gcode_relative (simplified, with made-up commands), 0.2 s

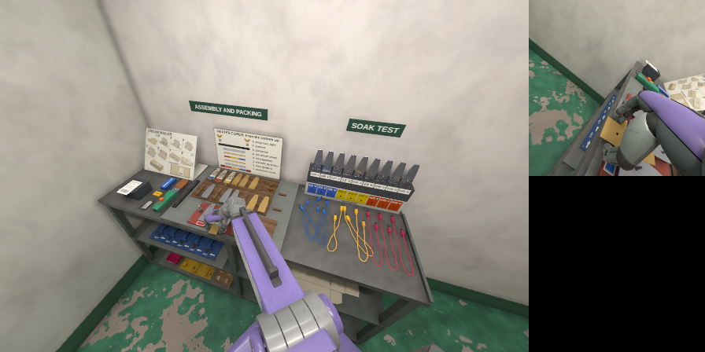R 595 -63 843, 4 7 -100, 84 53 7, 46, tips 15 17 121, 24 78 123, 7 78 123, -8 31 77, -18 32 69. Base. Camera 20 114 1616, 59 -52 -62, -66 -75 0

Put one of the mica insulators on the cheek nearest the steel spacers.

G91 G1 X1.1 Y-1.9 Z-0.6 A-0.6 B0.5 C0.2 S46.1
